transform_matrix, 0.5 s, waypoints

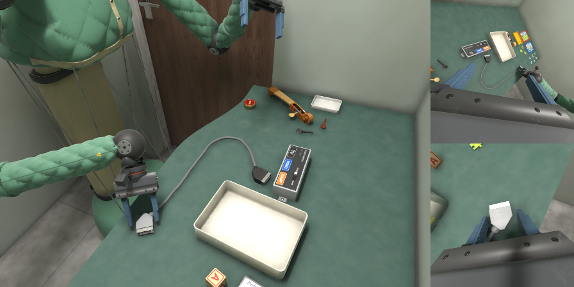R 509 -368 23, 37 -46 -80, -77 -64 1, 62. L 643 134 383, 30 -72 -63, -62 -65 44, 110. Camera 948 -657 725, -39 62 -68, 88 48 -7
right matrix: 0.513 -0.772 0.374 0.509 -0.618 -0.635 -0.463 -0.368 0.595 0.007 -0.803 0.023; gripper: 0.062
left matrix: 0.721 -0.624 0.302 0.643 -0.260 -0.648 -0.716 0.134 0.642 0.438 -0.629 0.383; gripper: 0.110

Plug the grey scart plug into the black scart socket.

right matrix: 0.511 -0.772 0.377 0.511 -0.622 -0.635 -0.458 -0.370 0.593 -0.001 -0.805 0.019; gripper: 0.020
left matrix: 0.720 -0.624 0.303 0.643 -0.260 -0.647 -0.717 0.134 0.643 0.438 -0.628 0.383
